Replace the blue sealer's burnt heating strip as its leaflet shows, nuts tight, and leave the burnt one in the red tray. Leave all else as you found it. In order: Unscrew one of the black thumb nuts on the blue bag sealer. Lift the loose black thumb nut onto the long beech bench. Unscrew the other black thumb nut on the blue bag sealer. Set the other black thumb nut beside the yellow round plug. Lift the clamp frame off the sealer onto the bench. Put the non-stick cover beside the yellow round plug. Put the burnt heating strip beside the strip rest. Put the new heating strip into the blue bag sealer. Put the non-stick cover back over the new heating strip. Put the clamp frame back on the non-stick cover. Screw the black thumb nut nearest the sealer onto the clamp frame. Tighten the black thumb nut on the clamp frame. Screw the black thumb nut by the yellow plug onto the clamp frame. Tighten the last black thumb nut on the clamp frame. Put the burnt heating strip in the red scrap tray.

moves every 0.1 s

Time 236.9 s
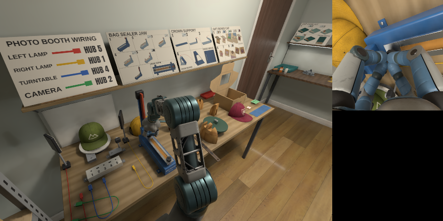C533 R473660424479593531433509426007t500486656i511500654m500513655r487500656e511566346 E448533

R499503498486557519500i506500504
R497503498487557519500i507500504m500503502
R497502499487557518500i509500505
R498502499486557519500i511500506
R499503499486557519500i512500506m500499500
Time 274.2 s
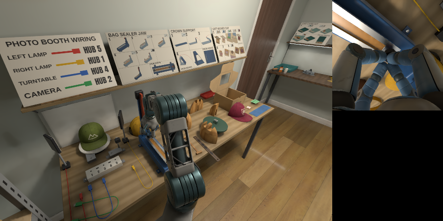C533 R472661423490598516443481580012t500482655i514500654m500513654r486500654e502567351 E448533

R494498497509444492500t500509495i485500491m500485491r516500491
R496499498509445491500t500496502i507500503m500509504r493500503
R501500498509446491500m500511505
R501500498510446491500
R500500498511446491500t500497501
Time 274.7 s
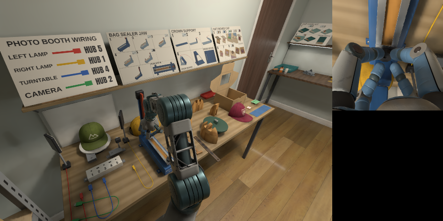C533 R472660422486597522401488491024t500478658i520500657m500521657r479500657e506566348 E448533

R500500498511446490500
R500500498511447489500e509501494
R500499498512447489500
R500499498513447488500
R500500497513447487500
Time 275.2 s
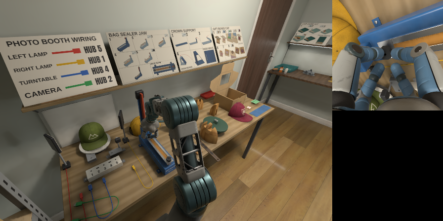C533 R471660421482595527453516413025t500478657i522500657m500522657r478500657e510566345 E448533

R499500498514448487500
R499500499513452488500
R497504502508469492500
R495508506503492498500
R496507506496521507500
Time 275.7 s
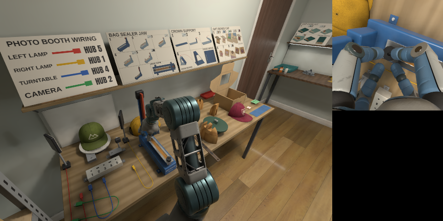C533 R471661422479593531503532405025t500478657i521500656m500522657r478500657e511566345 E448533

R496505503490543515500
R496505501487554518500e499503503
R495505499487556519500i502500502e498502502
R496506499487556519500i503500503
R496505500487556519500i505500503
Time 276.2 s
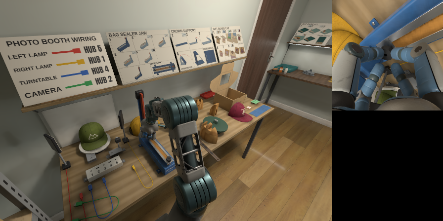C533 R470662423480593531417500444025t500477657i523500658m500522657r478500657e510566345 E448533

R499502500487556519500i503500502
R499504498486557519500i501500501
R500506497485557519500t500501500i499500500
R498507495485556520500i498500499
R496507495486556520500t500500501
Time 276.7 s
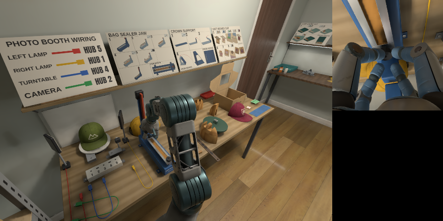C533 R471661423479593531416467544022t500480656i523500658m500522657r478500657e508565345 E448533

R494506497486556519500t500498502e498501502
R495504499487556519500t500498502
R499502500487556519500t500499501
R500504498486556519500r501500500
R500506496485556519500t500501500
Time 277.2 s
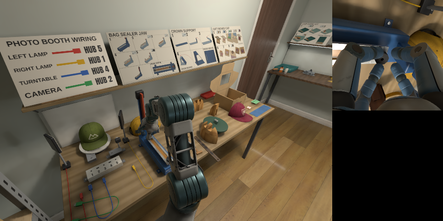C533 R471661424480593531507469595026t500477658i522500658m500522657r478500657e507564345 E448533

R499507494485556520500t500502500r502500500
R496507496486556520500t500501499
R494507496486556519500r499500502
R495505498487553518500r497500503
R498500495492534512500r497500503
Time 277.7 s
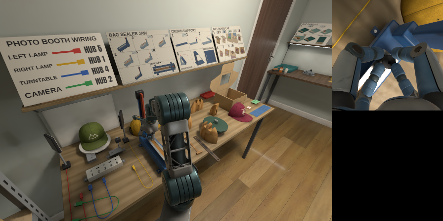C533 R470662423479593531588504548026t500478657i522500658m500523658r478500658e504563345 E448533

R504496491r499500502e507497492
R505497492r499500500
Rm500497499r500500499
hold
hold
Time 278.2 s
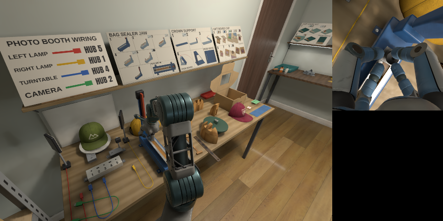C533 R471661420479593530590506544025t500478657i522500658m500522658r478500658e506562343 E448533

Rm500500499
Rm500501500
R500500501500498499500t500495500i504500500m500505500r496500500
R500500503500482492500
R501500505499464485500
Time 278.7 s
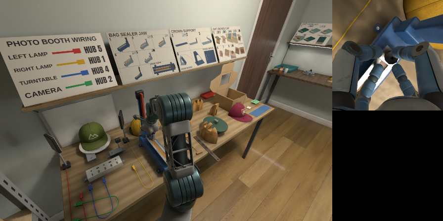C533 R472661421481595526581500559033t500474657i525500658m500526657r475500658e506563344 E448533

R501501506498455483500t500499500r498500500
R501501506497453484500
R501501506496453486500
R500502506496455488500
R500504504497471493500
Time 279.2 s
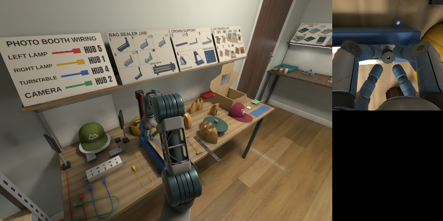C533 R472661423491599509510492599034t500473657i526500658m500526657r473500658e501568354 E448533

R500506502
R500507501
R499507501
R499505500
hold
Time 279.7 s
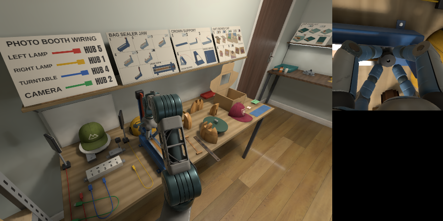C533 R472664424492599508507492599034t500473657i526500658m500526657r473500657e500570357 E448533

hold
Rt500505500i494500500m500495500r505500500
hold
Rt500505500i494500500r505500500
Rt500505500i499500499m500501500r505500500
R500500500500506500500t500500499i500500499m500501500r505500500
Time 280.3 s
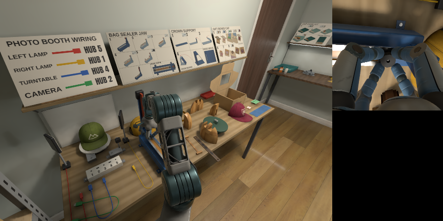C533 R472664424492599508507492599026t500478658i523500659m500524658r478500658e500570357 E448533

R500501500500513500500t500504498i491500496m500493497r506500497
R500501501500516500500t500512494i477500490m500480491r517500491
R499501501500516500500t500520490i467500482m500470483r527500483
R500500501499516500500t500523487i463500476m500466478r533500478
R500500501498516500500e499503502
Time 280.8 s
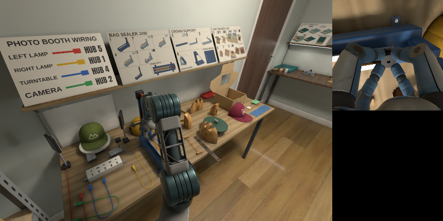C533 R472664424495599512531490595022t500481656i521500658m500522657r480500657e498569355 E448533

R501500502498511500500t500521488
R501500502497506501500r533500478
Ri464500477
hold
hold
Rt500511495i480500490m500482491r518500491
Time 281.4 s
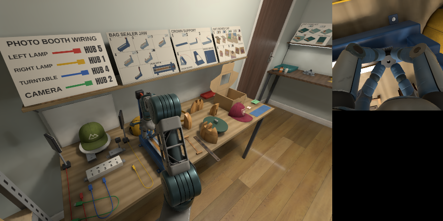C533 R472664424496599514539489591022t500481656i521500658m500522657r480500657e498569354 E448533

Rt500501500i500500499m500501500r499500500
Rt500498500i502500500m500502500r498500500
Rt500496500i504500500m500504500r496500500
R501498502t500496500r496500500
R501495502t500497500
R501493502m500500499
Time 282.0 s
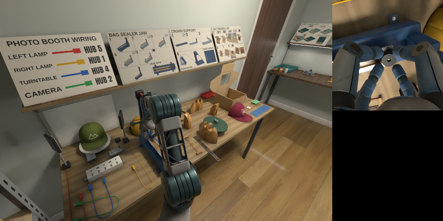C533 R472664424496599513540490591031t500476657i526500658m500526657r476500657e499569354 E448533

R500493501
R499493500t500499500i502500500m500500501r499500500
R498493500m500501501r498500500
Rt500498501
Ri500500499
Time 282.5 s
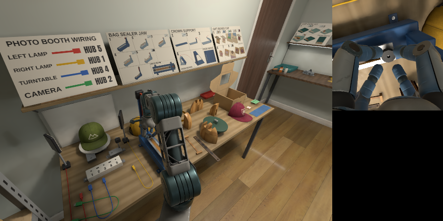C533 R472661423495599511541492591033t500475657i527500658m500526657r474500657e499568354 E448533

hold
Rt500499500
hold
R499499501500487498500t500503499i496500499m500496499r504500499
R499499500503466497500t500513494i481500491m500480491r520500491
R499499499505450496500t500504500i496500500m500496500r504500500
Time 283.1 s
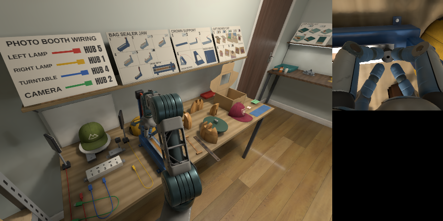C533 R472660423494599513510488599017t500481654i518500654m500517654r483500654e500568353 E448533

R500499498506445494500t500506498i490500496m500489496r511500496
R500500497507445494500t500513493i480500489m500480488r520500488
R499500497507445494500t500501500i499500500m500498500r502500500
R496499498508443493500t500505498i492500496m500492496r508500496
R496499498509444492500t500491505i512500506m500514506r488500506
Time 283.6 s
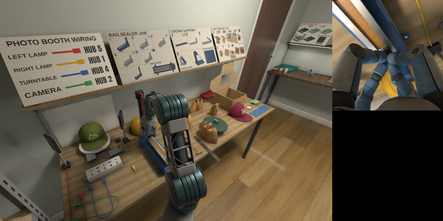C533 R472660422489598518421481558006t500486653i511500652m500511653r489500652e504567350 E448533

R499500498510445491500t500493504i510500505m500512505e509500494
R501499498510446491500m500511505
R500499498510446491500m500504502
R499500498511446490500
R500500497512446489500
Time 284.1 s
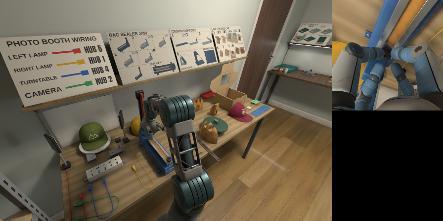C533 R472660421485596524408495462025t500478657i522500657m500522658r478500657e508567347 E448533

R501499497512447489500
R499499498512447488500
R500500498513447488500
R500500498513447487500
R500500498514447487500e509502494
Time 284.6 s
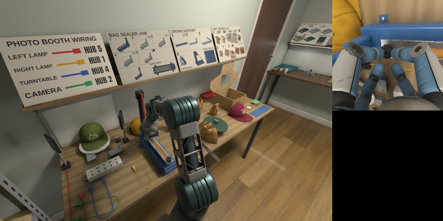C533 R471660421480594529482525405025t500478657i522500657m500522658r478500657e511566344 E448533

R497503500511459489500
R496507504506480495500
R495508507499507503500
R497505504492533511500
R497504502488550517500i501500501
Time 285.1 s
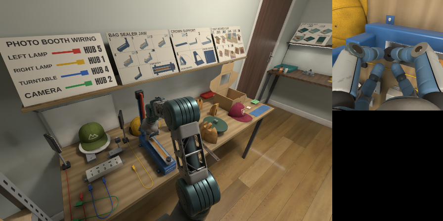C533 R471661423479593531478526406025t500478657i521500656m500522658r478500657e511567345 E448533

R496505500487556519500
R495505497487556519500i501500502
R495503499487557519500i501500502
R498501500486557519500
R501504498486557519500e500501502
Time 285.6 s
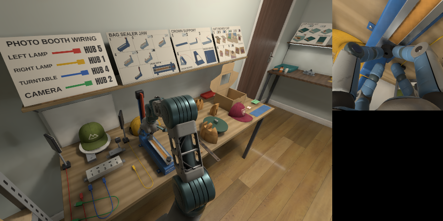C533 R470661423479593532405488471026t500477658i525500659m500522658r478500657e509566345 E448533

R501505496485557519500i496500499
R499507494485557519500i496500498
R496507495485556519500
R495507496486556520500i499500499
R494507497486556520500t500497502i501500500
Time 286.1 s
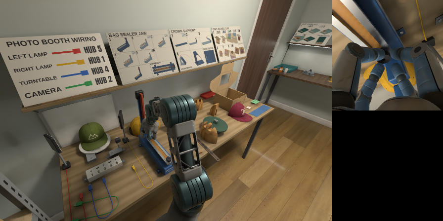C533 R470662422480593531436464568025t500479657i521500657m500522658r478500657e509565345 E448533

R497504500487557520500t500497502
R499503499486557519500
R500505497485557519500r501500500e499501502
R499507496485556519500t500501500
R498508494486556520500t500501499r501500501
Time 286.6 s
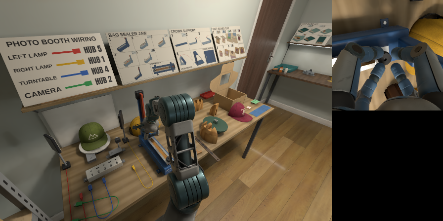C533 R471661423480593531538478590026t500477658i522500658m500522658r481500655e507564346 E448533

R495507496486556520500t500501499
R493507496486556520500
R497502498490545515500r496500503
R502497493494523508500
R505497491
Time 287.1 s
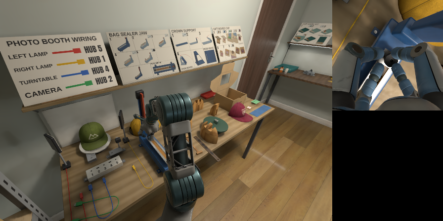C533 R471661421479593530590506544027t500478657i522500658m500524658r477500658e506563344 E448533

R504497495m500498499r500500499
R501499499r501500499
hold
hold
R501500503500482492500t500496500i505500500m500505500r496500500
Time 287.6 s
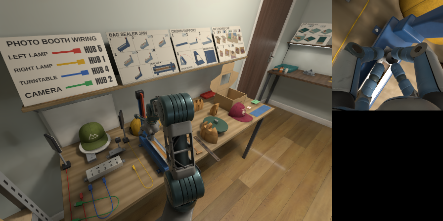C533 R471661420479593529589505546025t500478657i522500658m500522657r478500658e507562343 E448533

R501501505499463485500
R501501507498454483500t500496500i504500500r496500500
R501501506497453484500
R501501506497452486500e493514521
R500502506496455488500e493514520
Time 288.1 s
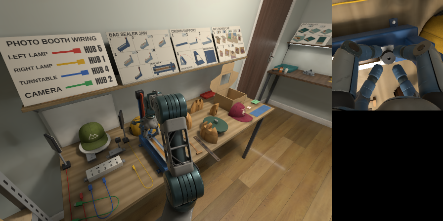C533 R473661423489599512524491597035t500473657i527500658m500527657r473500658e503567352 E448533

R500504504497472493500
R499506502499490497500
R499507501
R499507501
R499505500500500500500
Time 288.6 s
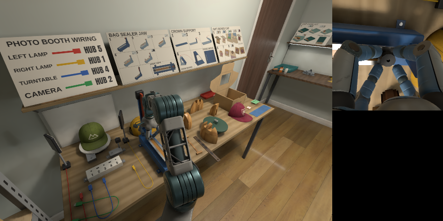C533 R472664424492599508507492599035t500473657i527500658m500527657r474500658e501571357 E448533

R500502500
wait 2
Rt500505500i495500500m500495500r505500500
hold
Rt500505500i495500500r505500500
Rt500505500i500500499m500495500r505500500
